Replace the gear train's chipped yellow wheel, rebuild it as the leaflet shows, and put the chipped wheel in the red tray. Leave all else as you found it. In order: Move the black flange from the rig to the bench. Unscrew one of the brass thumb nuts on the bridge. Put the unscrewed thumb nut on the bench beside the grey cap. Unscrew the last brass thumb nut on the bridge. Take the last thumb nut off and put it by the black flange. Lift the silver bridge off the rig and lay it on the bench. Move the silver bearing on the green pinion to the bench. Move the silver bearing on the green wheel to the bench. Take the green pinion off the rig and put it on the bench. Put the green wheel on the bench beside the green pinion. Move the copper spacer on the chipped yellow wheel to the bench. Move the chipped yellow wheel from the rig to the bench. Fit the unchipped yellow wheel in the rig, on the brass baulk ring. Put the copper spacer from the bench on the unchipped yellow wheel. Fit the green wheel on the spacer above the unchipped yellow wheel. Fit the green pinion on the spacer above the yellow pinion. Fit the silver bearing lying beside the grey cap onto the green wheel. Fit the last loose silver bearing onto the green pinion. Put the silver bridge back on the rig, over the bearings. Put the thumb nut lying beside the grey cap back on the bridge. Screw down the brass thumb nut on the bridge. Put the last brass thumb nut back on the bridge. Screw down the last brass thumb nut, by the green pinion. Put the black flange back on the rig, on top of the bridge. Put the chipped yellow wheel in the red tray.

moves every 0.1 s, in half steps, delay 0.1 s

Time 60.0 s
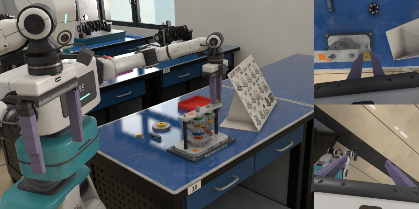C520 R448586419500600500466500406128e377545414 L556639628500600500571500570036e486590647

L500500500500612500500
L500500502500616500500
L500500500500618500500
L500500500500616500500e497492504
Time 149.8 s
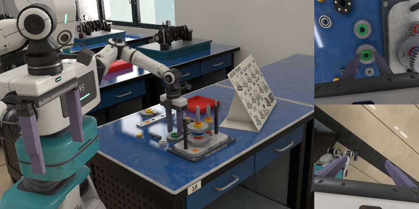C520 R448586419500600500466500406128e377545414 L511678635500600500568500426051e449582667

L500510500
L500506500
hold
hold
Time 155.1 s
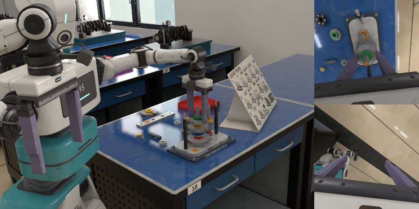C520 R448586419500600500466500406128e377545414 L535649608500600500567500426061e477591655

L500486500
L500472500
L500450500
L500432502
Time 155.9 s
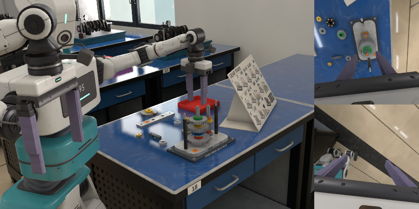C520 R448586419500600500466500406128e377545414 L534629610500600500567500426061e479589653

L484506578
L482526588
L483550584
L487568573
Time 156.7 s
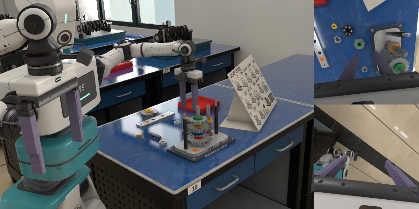C520 R448586419500600500466500406128e377545414 L528651641500600500567500426054e457585664

L492582541
L494574531
L498556518
L499536506
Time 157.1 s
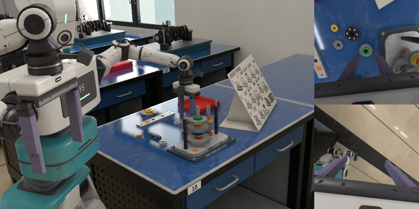C520 R448586420500600500466500406128e377545414 L526669649500600500568500426054e454584665

L500516502
hold
hold
L502508500500500500489
L504516501
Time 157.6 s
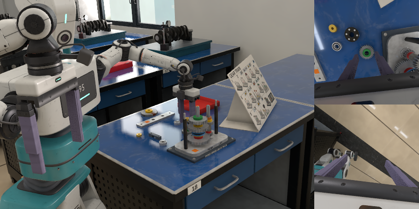C520 R448586419500600500466500406128e377545414 L526671649501600500568500426054e455584665

L502526500
L502530500
L502526500
L500518500
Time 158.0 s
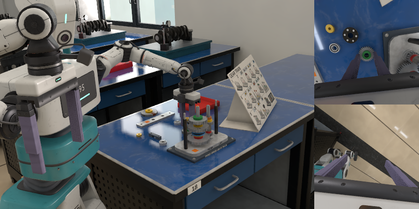C520 R448586419500600500466500406128e377545414 L526677650500600500568500426043e457585665

L500510500
L500504500
hold
hold
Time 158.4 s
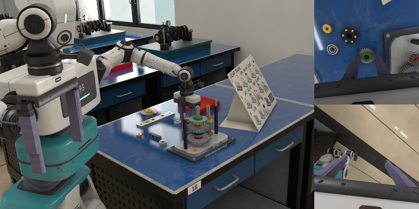C520 R448586419500600500466500406128e377545414 L526679650500600500568500426043e457585664

L500500500500500500477
hold
hold
hold
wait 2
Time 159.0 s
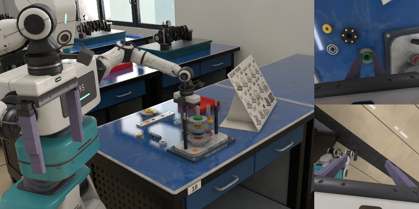C520 R448586419500600500466500406128e377545414 L526679650500600500568500426031e457585664

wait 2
L500488500
L500470500
L502442498e489498506
L503418496e487500505
L509404487
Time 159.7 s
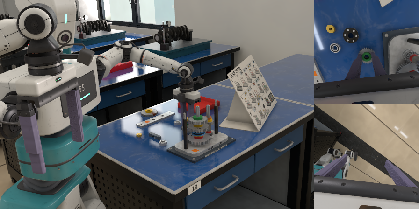C520 R448586420500600500466500406128e377545414 L527670650500600500568500426031e454585665

L515402476
L519404467
L524404462
L526406460
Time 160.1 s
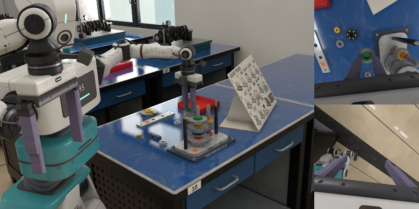C520 R448586420500600500466500406128e377545414 L529651645500600500568500426031e456585665

L529410457
L535420448
L541434437
L547458428
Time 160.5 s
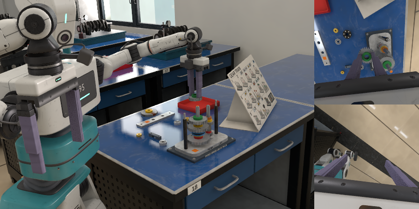C520 R448586420500600500466500406128e377545414 L536632635500600500568500426031e469587660

L547484428
L535510446500500500500
L520530469
L509538487
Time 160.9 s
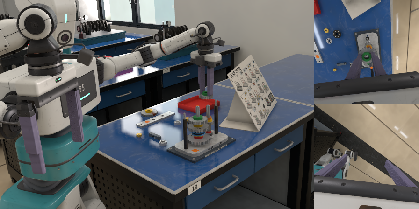C520 R448586419500600500466500406128e377545414 L546628620500600500568500426031e484589650

L501538496
L498528500
L500518500
L500508500
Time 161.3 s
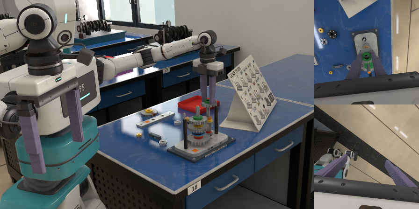C520 R448586420500600500466500406128e377545414 L547636620500600500568500426031e482591651

hold
hold
hold
L500510498
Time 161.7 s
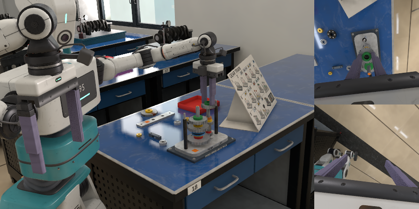C520 R448586420500600500466500406128e377545414 L547637620500600500568500426031e482591651

L500524498
L498538498
L498544498
L500536498
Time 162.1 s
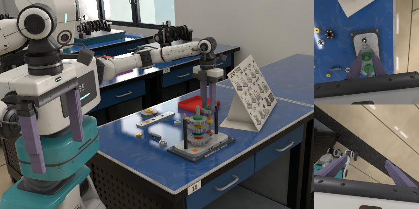C520 R448586420500600500466500406128e377545414 L547643620500600500568500426031e481592652

L500522498
L498512498
L498508498500500500523
hold
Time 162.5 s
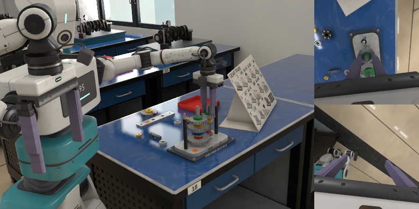C520 R448586420500600500466500406128e377545414 L547648620500600500568500426031e480593652

hold
hold
hold
hold
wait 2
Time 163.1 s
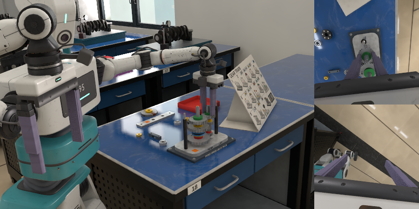C520 R448586420500600500466500406128e377545414 L547648619500600500568500426046e480593652

hold
hold
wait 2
L500488500
L500472500
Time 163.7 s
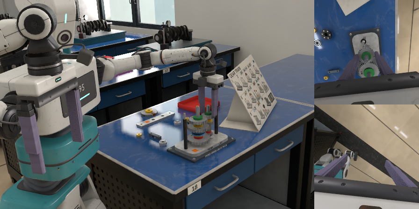C520 R448586419500600500466500406128e377545414 L547647620500600500568500426054e480593652

L500450500e507482497
L500434500e509480494
L498428502
L489436502
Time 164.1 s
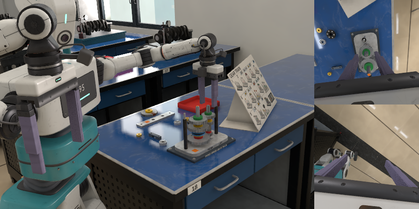C520 R448586419500600500466500406128e377545414 L547634620500600500568500426054e482589651

L469456502
L444480505
L421498509
L407512508
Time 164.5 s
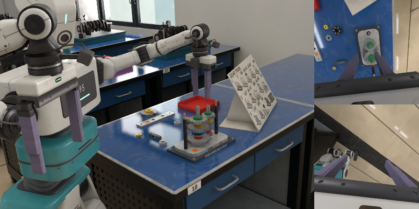C520 R448586419500600500466500406128e377545414 L535628620500600500568500426054e475588656

L405530505
L411546507
L423564507
L434576505
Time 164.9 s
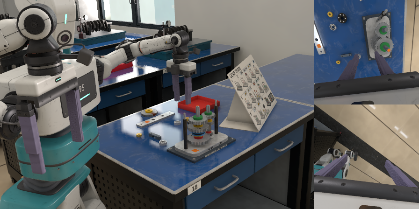C520 R447586419500600500466500406128e377545414 L516638621501600501568500426054e456585665

L438580504
L440582504
L442582505
L448582504e460490506
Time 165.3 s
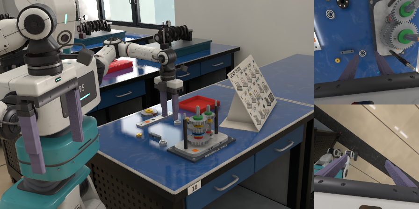C520 R448586419500600500466500406128e377545414 L504654622500600500568500426054e446581667

L461582502
L473574501
L485556501
L496534501
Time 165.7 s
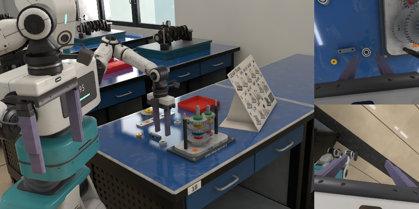C520 R448586420500600500466500406128e377545414 L496671622500600500568500426054e441579667

L500516500
L500504500
hold
hold
L500506500500500500492
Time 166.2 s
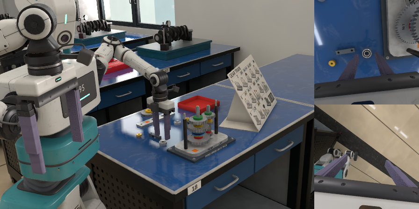C520 R448586419500600500466500406128e377545414 L496674622500600500568500426054e443579667

L502516500
L502526500
L500530500
L500526500
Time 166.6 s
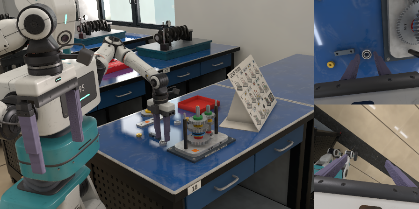C520 R448586419500600500466500406128e377545414 L496678622500600500568500426046e445580667

L500518500
L500510500
L500504500
hold
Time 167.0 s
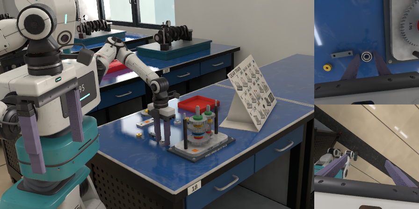C520 R448586419500600500466500406128e377545414 L496682622500600500568500426046e446581667

L500500500500500500476
hold
hold
hold
hold
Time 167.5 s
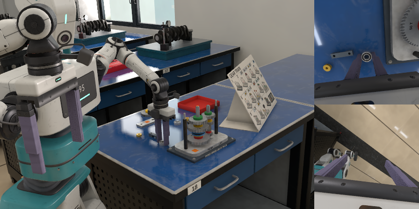C520 R448586419500600500466500406128e377545414 L496682622500600500568500426033e446581667

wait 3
L500488500
L500472500
L502446500
L504422499
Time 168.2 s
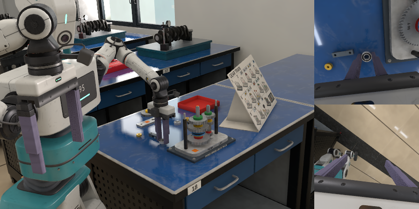C520 R448586420500600500466500406128e377545414 L496679622500600500568500426033e445580667

L513408495e483502503
L525406489e502512502
L538406485e525516499
L544410482
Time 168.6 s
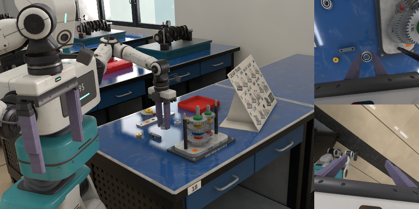C520 R448586419500600500466500406128e377545414 L501657621500600500568500426033e443581667

L549410481500500500500
L553412480
L560418475
L569430471
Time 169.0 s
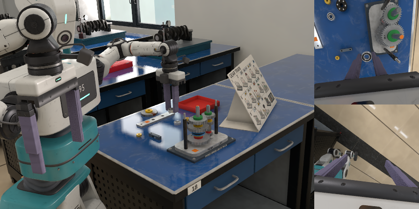C520 R447586420500600500466500406128e377545414 L511638617500600500568500426033e458585664

L580454467
L586476466
L575494470e572510457
L556508477e545504468
